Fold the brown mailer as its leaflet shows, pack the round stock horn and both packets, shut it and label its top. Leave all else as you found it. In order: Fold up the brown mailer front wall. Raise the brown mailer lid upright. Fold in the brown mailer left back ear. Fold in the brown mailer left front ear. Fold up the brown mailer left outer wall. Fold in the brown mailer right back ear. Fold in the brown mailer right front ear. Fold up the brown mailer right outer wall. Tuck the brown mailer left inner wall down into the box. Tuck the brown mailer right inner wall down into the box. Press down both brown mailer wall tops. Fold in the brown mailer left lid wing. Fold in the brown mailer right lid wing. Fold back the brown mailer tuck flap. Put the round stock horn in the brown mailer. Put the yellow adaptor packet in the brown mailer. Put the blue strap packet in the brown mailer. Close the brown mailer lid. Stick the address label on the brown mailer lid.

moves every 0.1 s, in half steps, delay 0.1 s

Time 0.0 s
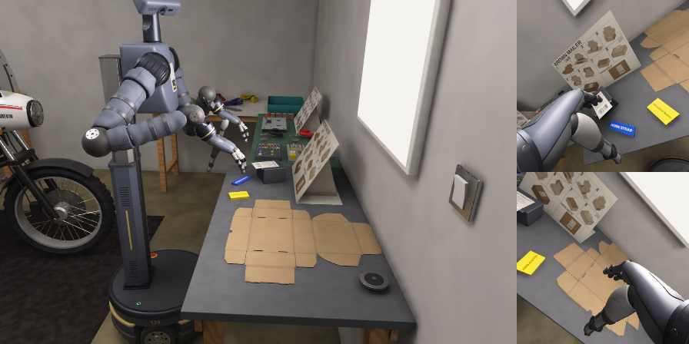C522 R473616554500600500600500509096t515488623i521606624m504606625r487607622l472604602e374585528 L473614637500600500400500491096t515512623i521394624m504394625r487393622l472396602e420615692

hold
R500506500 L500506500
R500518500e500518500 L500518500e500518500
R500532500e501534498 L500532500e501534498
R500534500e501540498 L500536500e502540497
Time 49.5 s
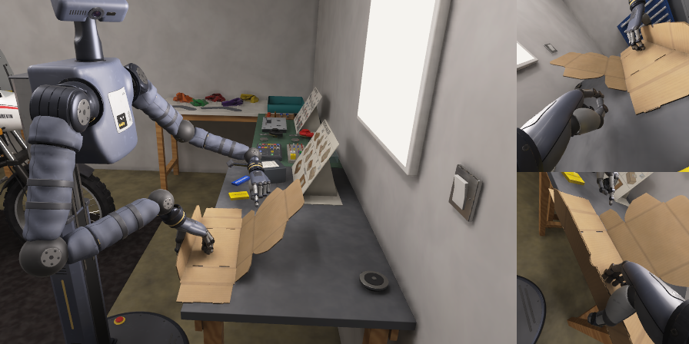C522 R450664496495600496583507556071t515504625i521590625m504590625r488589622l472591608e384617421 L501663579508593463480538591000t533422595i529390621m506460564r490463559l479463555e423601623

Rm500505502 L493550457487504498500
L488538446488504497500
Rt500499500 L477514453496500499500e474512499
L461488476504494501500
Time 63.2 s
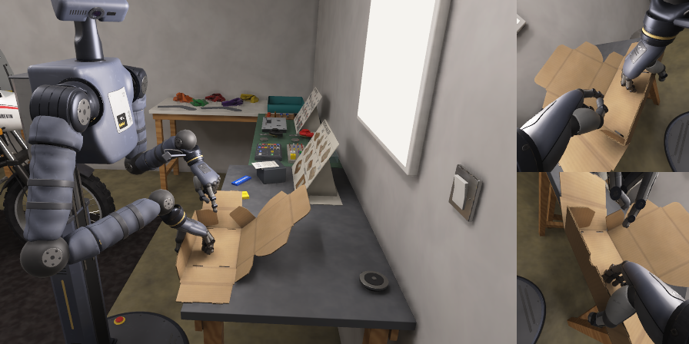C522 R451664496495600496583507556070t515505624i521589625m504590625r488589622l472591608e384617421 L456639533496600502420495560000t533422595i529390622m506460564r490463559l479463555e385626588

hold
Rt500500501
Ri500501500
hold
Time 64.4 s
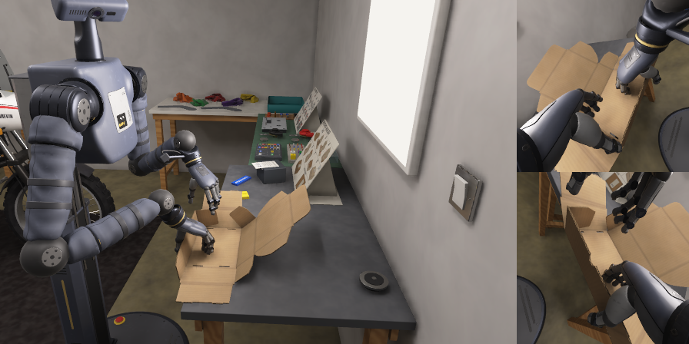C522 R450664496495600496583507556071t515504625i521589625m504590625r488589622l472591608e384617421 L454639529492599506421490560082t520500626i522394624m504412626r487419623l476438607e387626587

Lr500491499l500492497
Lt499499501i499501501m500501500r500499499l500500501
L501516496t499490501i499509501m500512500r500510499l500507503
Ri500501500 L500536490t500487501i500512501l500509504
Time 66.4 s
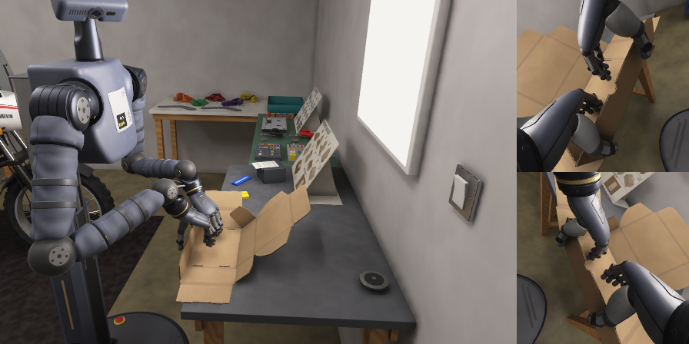C522 R452656495492600494582510556071t515505625i521590625m504591627r488589622l472591608e390617420 L454664525494600504421493561065t515497624i521420625m504413624r488410621l472408608e379625590

R525436425508486491500m500499499 Li501479498
R531468398513480487500 Lt499499501i500486498
R534488383516478487500
R537492382517476485500 Li500502501m500495503
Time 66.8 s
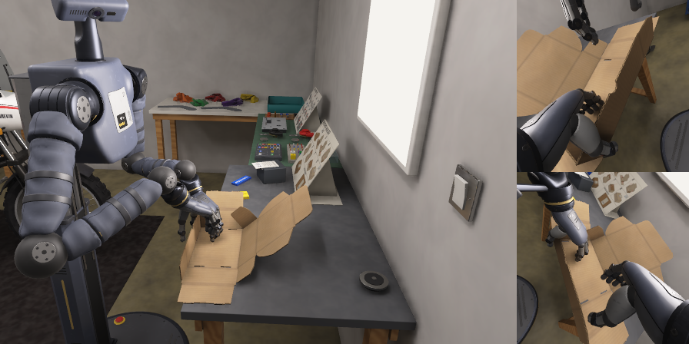C522 R456640484497600498578503563070t515505625i521589625m504589626r488590622l472591608e390605404 L455664525495600504421493561076t515497624i522403624m504410624r488410621l472408608e379625590

R536494394516478484500 Lt500496501i500506502m500499503r500503500l500503501
R534496404513480487500 Lt501489500i499511502m500502501
R540502413512480489500e497432469 Lt501482500i499514502m500505501
R558514426512476489500e502510504 Lt502476498i499517502m500507501
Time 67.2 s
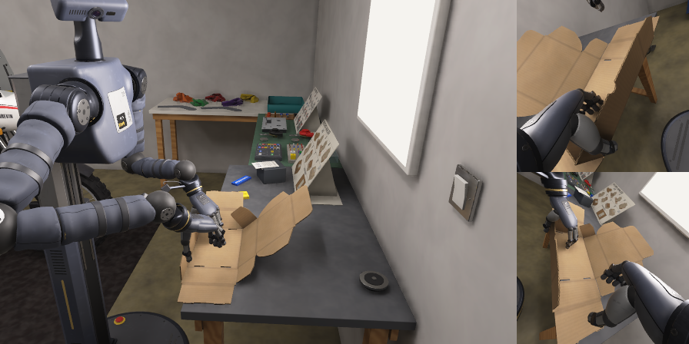C522 R464638458508599511564486576070t515505625i521589625m504589625r488590622l472591608e387577384 L455664525495600504421494561072t514494625i521402625m504411624r488412621l472410609e379625590

R571526442513472492500e520568531 Lt501487499i500513502m501504501
R588536456515468493500e555592550 L495520507t500491499i500513501m501505501r500504500l501504500
R603544466512464493500 Lt500496499i500510500m500503500
R600548474511464495500 Lt499500499i500508500m500502500
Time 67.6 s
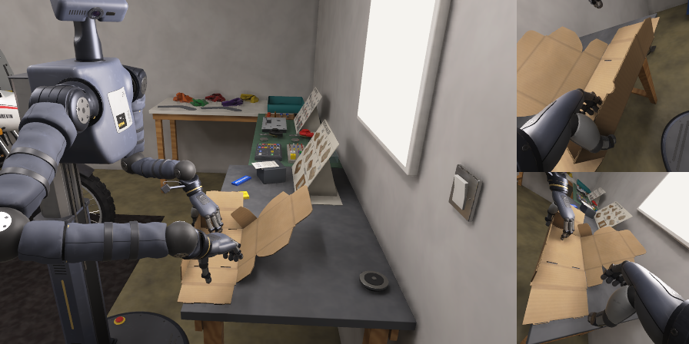C522 R479642445511597522547475585070t515505625i521589625m504589625r488590622l472591608e392586389 L455664525495600503421494561061t516486625i521405625m504414625r488414621l472412610e379625590

R591544477509468494500 Lt499501500i500506501
R577538480508472496500 Lt499501500i500505501m500500501
R547524488504484498500 Lt499501500
Lt499501500i500504501
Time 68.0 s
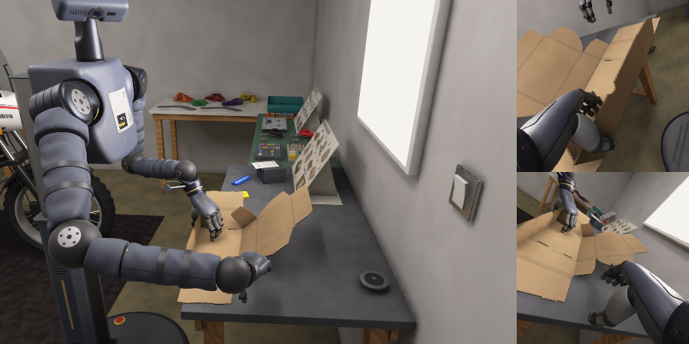C522 R498651440509594533524466591070t515505625i521589625m504589625r488590622l472591608e416598404 L455664525495600503421494561063t516489624i521406625m504415625r488417622l473415609e379625590

R499504497497500501500 Lt499502500
hold
Li500505500r500501500l500501500
hold
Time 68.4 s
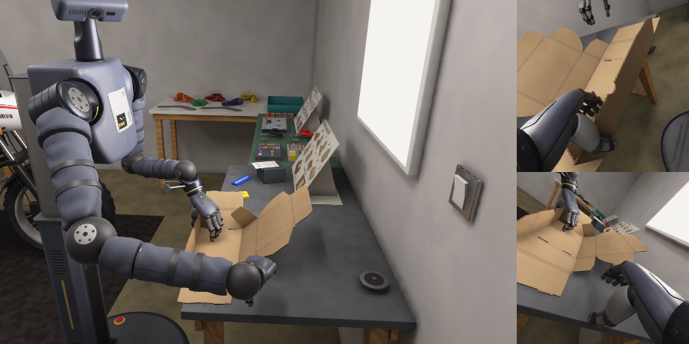C522 R500652440508594533522466591070t515505625i521589625m504589625r488590622l472591608e419598406 L455664525495600503421494561065t515491624i521405625m504415625r488417622l473415609e379625590

Ri500501500
Rt516507501i500509499m500504501r500501500
Rt544532494i502526493m500518500r499510499l499503499
Rt555557478i503538485m500538496r498526496l495512494
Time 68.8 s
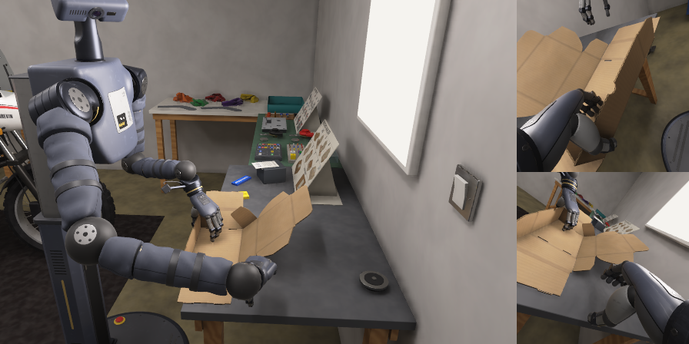C522 R500652440508594533522466591070t515505625i521590625m504589625r488590622l472591608e419598406 L455664525495600504421494561066t515491624i521406625m504415624r488418622l473416609e379625590

Rt538575460i505541476m500555480r496545483l491523486
Rt499572455i503525483m500544478r496539482l489529477
Rt484546469i502512490m500523483l492519484
Rt485519488i501506494m500504496r499510491
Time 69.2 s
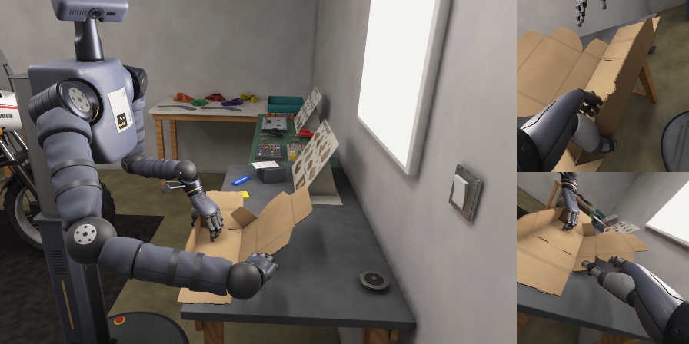C522 R500652440508594533522466591045t575582588i526637604m504645611r484632609l465612597e419598406 L455664525495600504421494561066t515491624i521406625m504415624r488418622l473416609e379625590

Rt493503500i501500500m500490508r500503496l499502497
Rt494494509i502490509m500450522r501477514l500495503
Rt488487515i502478517m501404501r505421513l506458514
Rt481481515i502473518m501404454r507399474l514424493
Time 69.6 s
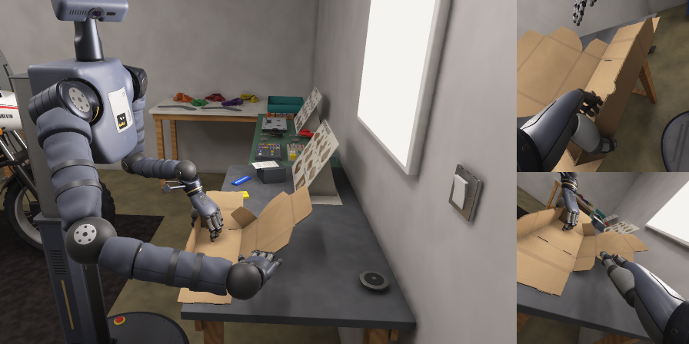C522 R500652440508594533522466591022t557600579i527638603m504635617r483637605l461617592e419598406 L455664525495600504421494561066t515491624i521406625m504415624r488418622l473416609e379625590

Rt478484510i501481511m501442438r506427445l515428461
Rt486490504i500489505r503473445l517464453
Rt493498499i500496502l507494470
Rt499497501m500501496l499500489
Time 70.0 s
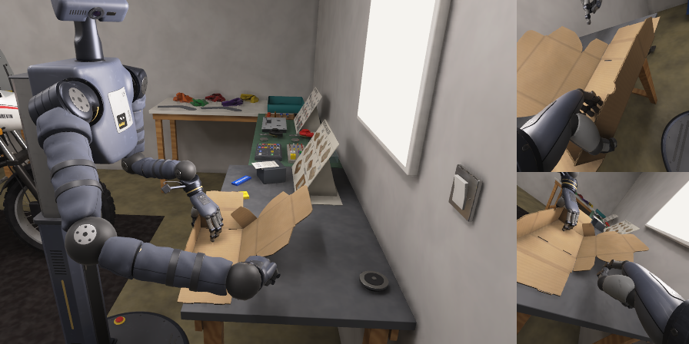C522 R500652440508594533522466591000t534581594i529612620m505540568r490537567l478537567e419598406 L455664525495600504421494561066t515491624i521406625m504415624r488418622l473416609e379625590

R503506499l499501495
R508532503504500498500t500497501m500500499l500501497
R510562507508500498500t500499500
R506576516511500498500
